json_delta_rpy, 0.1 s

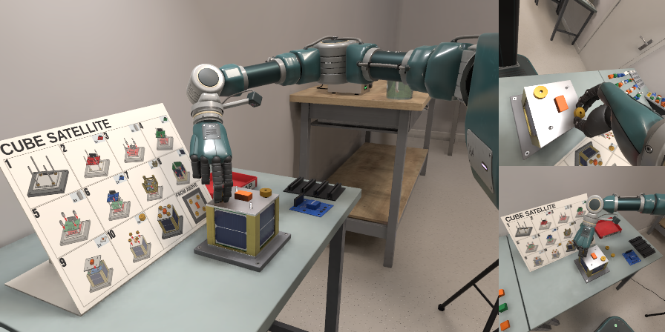R 528 -74 124, 2 0 -100, -45 89 -1, 17, tips 16 33 123, 24 65 125, 6 65 125, -10 43 56, -22 42 51. Base. Camera 269 620 420, 26 -91 -31, -96 -27 -1

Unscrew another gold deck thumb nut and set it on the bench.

{"arm": {"position": {"x": 0.2, "y": 0.2, "z": 0.9}, "rotation": {"roll": 0.0, "pitch": 0.0, "yaw": 11.3}, "grip": 0.02}}
